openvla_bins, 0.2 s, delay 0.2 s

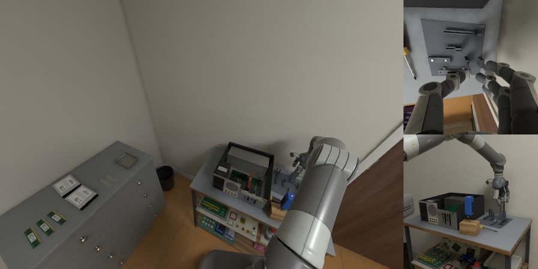R 666 252 920, 8 71 70, 52 -63 58, 22, tips 0 -24 176, 30 41 178, 0 21 178, -30 41 178. Base. Camera 1701, 0 -80 -61

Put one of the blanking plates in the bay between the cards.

128 128 128 128 128 128 12 128 131 128 128 128 128 128 125 128 128 128 128 128 128 128
